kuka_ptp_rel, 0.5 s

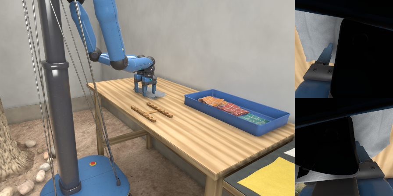R joints -25 11 77 0 -88 -64, 462 -35 17, 0 0 -100, 100 -1 0, 66. L joints -20 9 80 0 -89 -70, 465 75 14, 0 1 -100, -100 1 0, 67. Torso joints 770. Base. Camera -331 -1233 478, 52 79 -32, 84 -54 1

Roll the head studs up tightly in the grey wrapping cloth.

R: PTP_REL {A1 0.01, A2 0.05, A3 -0.13, A4 0.00, A5 0.05, A6 -0.01}
R: GRIP(60.0)
L: PTP_REL {A1 -0.05, A2 0.00, A3 0.09, A4 0.00, A5 -0.12, A6 0.04}
L: GRIP(58.2)
